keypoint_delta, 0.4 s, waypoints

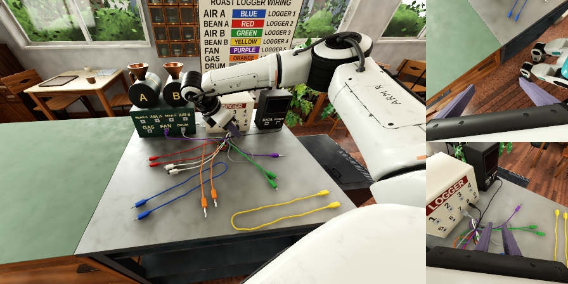R 87 345 467, 54 79 30, 49 0 -87, 28. L -468 281 -50, 10 97 24, 93 0 -36, 128. Base. Head -29 40. Camera 1302, 0 64 76, 100 0 0

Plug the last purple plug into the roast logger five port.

R587523512535499455501499444 L500500500500500500500500500 B500500500
